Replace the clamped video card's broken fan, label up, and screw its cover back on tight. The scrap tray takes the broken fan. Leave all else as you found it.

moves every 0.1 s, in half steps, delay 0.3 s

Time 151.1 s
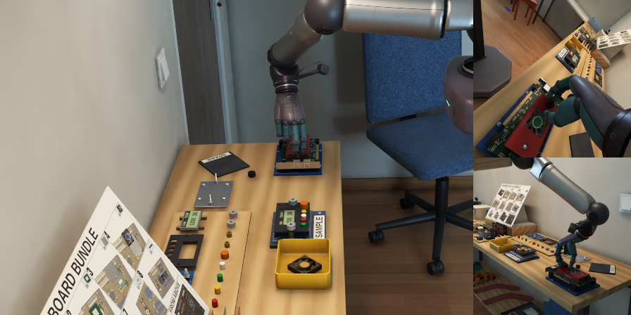C526 R520713701500600500518500402028t514525625i524569625m506568625r490540566l478539559e539613659

R499500498500346500500
R499498498500344498500t501502500
R501498496500344498500t501506499i500498500m500498500
R502498499502344499500t500503500i500497500m500497500
R504498499502348500500t500505499
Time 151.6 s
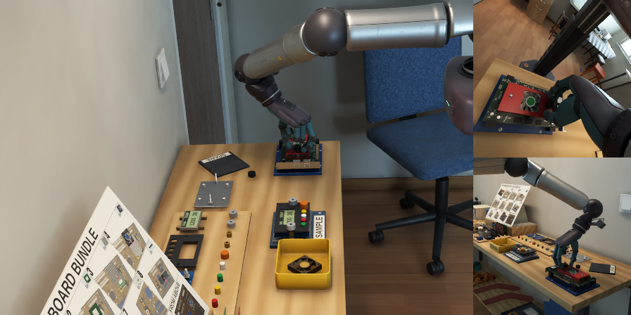C526 R520713701499600500596501473028t514525625i524569625m506568625r490540566l478539559e537620644

R504496499502354500500t500503500i500496500m500496500
R504496499502376499500t500503500i500495500m500495500
R504496499502404499500t500502500i500495500
R504498501502442500500t500503500i500495500m500495500
Ri500499499m500499499
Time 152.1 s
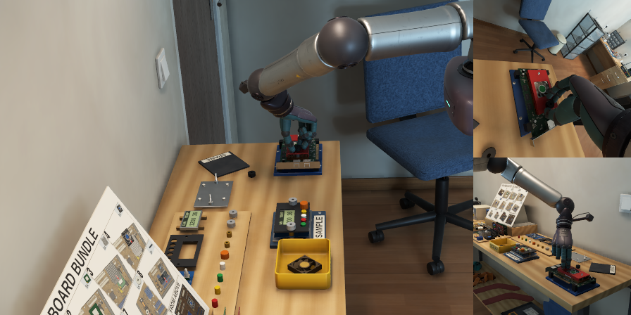C526 R520713701500600499569501573018t515531624i524565625m506564625r490540566l478539559e542617616

Rt500510497i499496498m500496498r500500498l501500498
Rt501518493i498493497m500494496r500500497
Rt501519493i498492498m500492497l501500497
Ri499491498m500491497r500500497
R503498503500500500500t499511497i499494499m500494498r500500497l501500498
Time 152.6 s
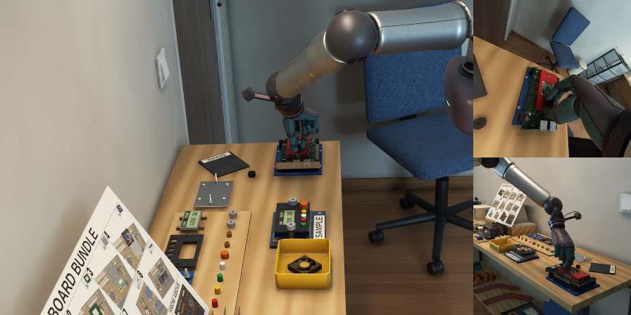C526 R520713700500600500540500592013t516533624i524561625m506561625r490540565l479539558e546612609

R503498503500502500500t500513496i499493498m500493497l500500498
R503500503500522500500t500515495r500500497l500500498
R501500502500550500500t500517494i499492497m500491496l500500498
R501500502500586502500m499492497r500501497l500501498
R501500502500616502500t501520493i499492497m499490496l500501498
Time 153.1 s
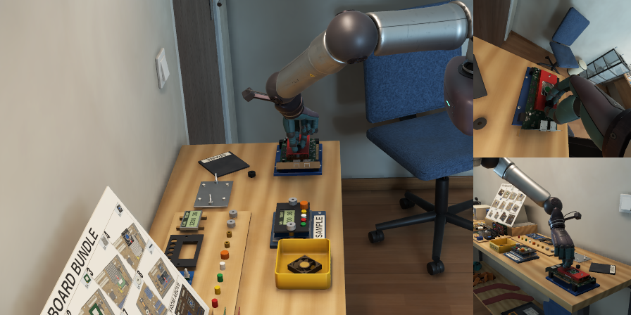C526 R520713701500600500540500591012t516533624i523560625m506561625r490540561l479539555e546612608

R501500502500638500500t503521492i498492497
R503500503498648500500t504523491i498491497m500489495r500501499l500501499
R503500503498654500500t505524491i498490497m500488495l500501499
R503500503498654500500r499501499
R503500503498656500500r499501499l500501499
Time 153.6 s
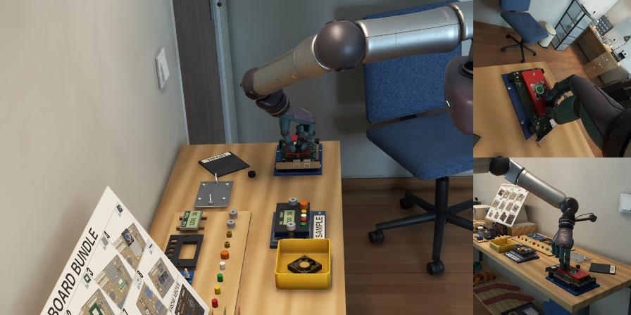C526 R520713701499600501591500542010t513534624i524559625m506560625r490541557l478540552e541620619

R503500503498656500500
R503500503498656501500t506522491i497492497r500501499
R504500501498656501500
R504500501498656501500t506520492i498493497m499489495
R504500501498658501500
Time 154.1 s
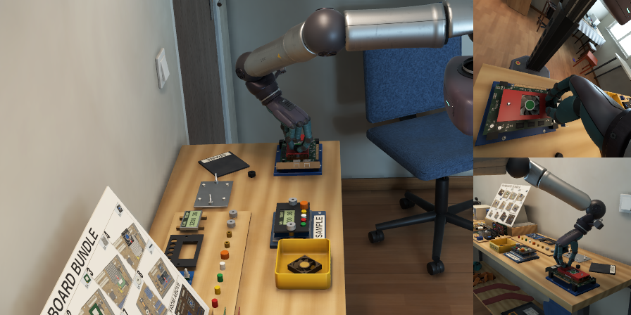C526 R520713701500600501578500437009t513535624i524558625m506560625r490542556l478542551e537621647

R504500501500658502500t506522492i498491497
R504500501500658502500t506523491i498490496m500488495
R502500499501658502500i498489496
R502500499500656500500t504523491
R504498499500656500500e509434453
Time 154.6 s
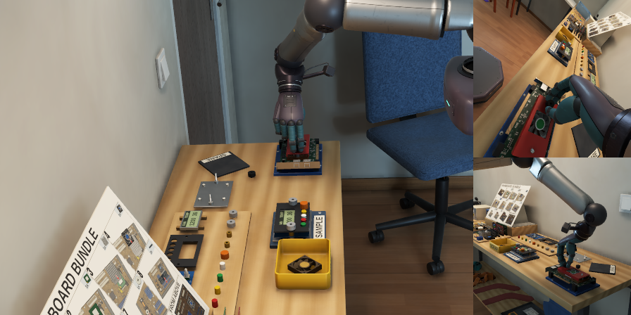C526 R520713701500600500478500403010t515535624i524559625m506560625r490543556l478542551e539612660

R504500499500656500500
R502500499502656500500
R502498499502656500500t503523491i497490496m499491495e513450404
R502498499502656500500
R502498499500656500500t502522492i497491497m500492497e518474383
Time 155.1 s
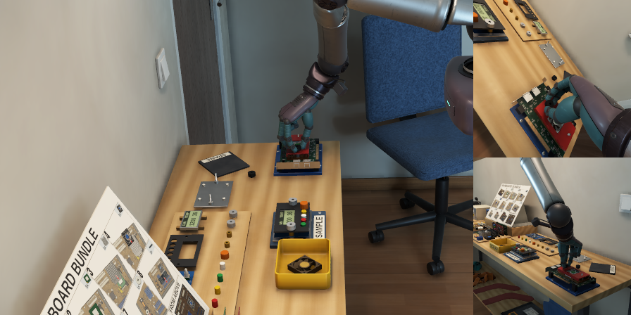C526 R520713701500600499402500479010t516534624i525559625m506559625r490543556l478542551e541598654

R502498500500656500500
R502498500500656498500t502525490i498490496m500492496
R502498500500656498500t502524491
R502500500500656498500t502522492i499492497m499493497e500542432
R502500500500656500500
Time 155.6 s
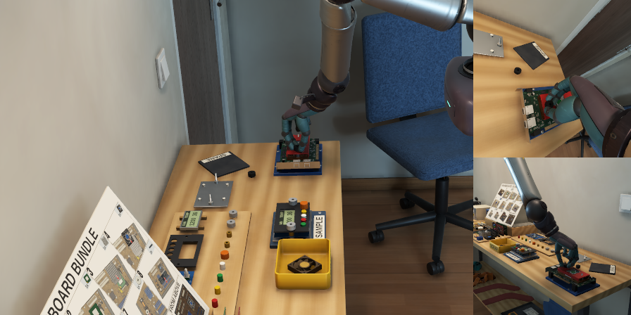C526 R520713701500600500438500579010t516533624i523559625m506558625r490543556l478542551e544590633

R502500500500656498500m500494497e479562501
R502500500500656498500i498493498
R502498500500656498500t503521492
R501498502500652498500
R501498502499644498500t503516495i499494498m500494498
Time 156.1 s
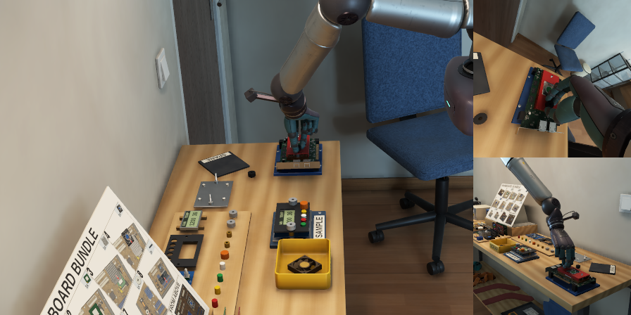C526 R520713701499600500544501590010t515533624i524558625m505558625r490543556l478542551e544597621

R501498502497622497500t501505499i500498499m500498499
R501498502497592497500t500498500i500501500m500501500
R501498502498536500500t500496500i500503500m500503500
R502498500498480500500t500495500i500505500m500505500
R502498500500424500500t501492500i500509500m500509500r500499502l500499501
